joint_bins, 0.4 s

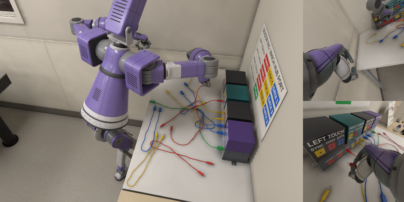R joints 110 44 -108 98 -110 105 11, 491 -306 86, 34 -16 -93, -61 -79 -9, 0, tips 20 36 105, 19 56 107, 7 46 63, -10 44 55. L joints 108 81 -91 133 71 -41 22, 428 188 188, 14 -12 -98, -77 60 -19, 7, tips 17 -31 106, 18 -63 108, 6 -43 74, -10 -40 66. Torso joints 465. Base. Camera -579 -823 1041, 52 50 -69, 67 -74 -3

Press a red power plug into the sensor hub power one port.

105 98 135 39 140 113 138 0 128 129 127 128 126 126 128 128 128 128 128 128 128 128 128 128 128 128 128 19 128 128 128 128 128 128 128 128 128 128 128 128 128 128 128 128
